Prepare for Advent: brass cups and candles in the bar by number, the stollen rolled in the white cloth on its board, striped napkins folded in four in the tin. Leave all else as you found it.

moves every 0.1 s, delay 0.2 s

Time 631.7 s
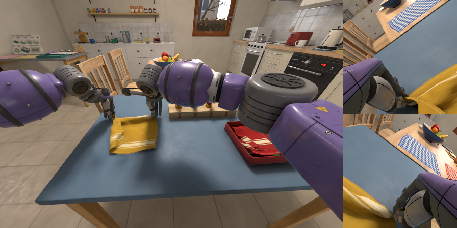C535 R480584363500600500495500600000t516544622i522556625m505552624r487550622e547533300 L432584361500600500504500400000t514458625i523449626m505453626r488453622e395539271

hold
L500500500
Lt503481493i497512495
Lt502490496i498505498m500498499r499494500
Lt501506499i499490501m499490501r499487501
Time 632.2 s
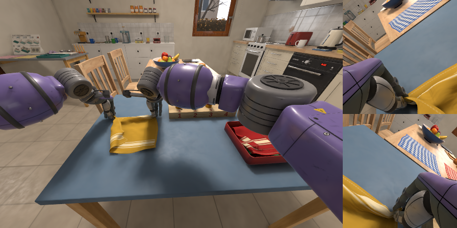C535 R480584364500600501495499600000t516544622i522556625m505552624r487550622e547533300 L432584361500600501505501400000t514458625i523449626m505453626r488453622e395539271

Lt501516500i499484500m500481499r499477502
Lt502519500i499483499m500485500r500484500
Lm500488500r501490499
Lt500506500i500496499m500494500
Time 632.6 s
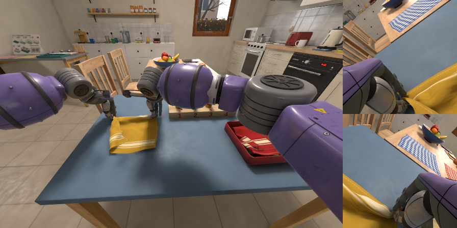C535 R480584364500600501495499600000t516544622i522556625m505552624r487550622e547533300 L432584361500600501505501400019t515470624i521435626m504437625r487433623e395539271

hold
hold
hold
hold
L499499500
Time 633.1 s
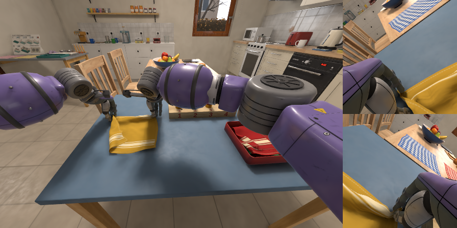C535 R480584364500600501495499600000t516544622i522556625m505552624r487550622e547533300 L432584361500600501505501400030t515476624i521431625m504431625r488430622e395539271

L498498500
L497496500
L496493500
L496487499
L497482497
